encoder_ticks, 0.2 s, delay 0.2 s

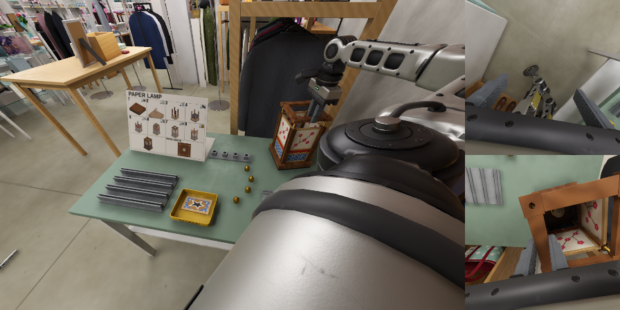R joints 73 117 -78 92 98 -87 -72, 191 -634 270, 0 0 -100, 73 -68 0, 21. L joints 110 105 -86 132 103 -111 81, 240 400 331, 0 0 -100, 79 -62 0, 110. Torso joints 458. Base. Head -50 45. Camera 92 -62 574, 46 -54 -71, -77 -64 0
2879,3382,1166,3094,3159,1057,1233,21,3300,3238,1072,3550,3215,788,2973,110,458,0,0,2048,1480,2559

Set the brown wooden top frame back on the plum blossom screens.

2878,3380,1133,3098,3158,1093,1235,0,3300,3237,1072,3551,3216,788,2976,110,458,0,0,2048,1482,2559
